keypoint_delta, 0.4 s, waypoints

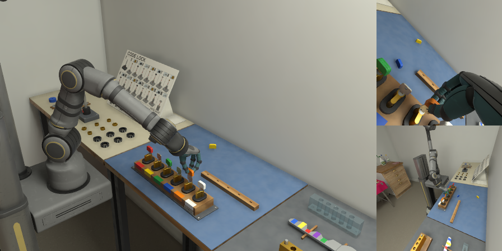R 9 709 1032, 1 100 2, 79 -2 62, 5, tips 12 29 104, 18 46 105, 3 48 105. Base. Camera 823, 0 47 88, 100 -1 0

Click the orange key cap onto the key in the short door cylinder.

R500510501504499502497499496t502511497i499493498m500497499
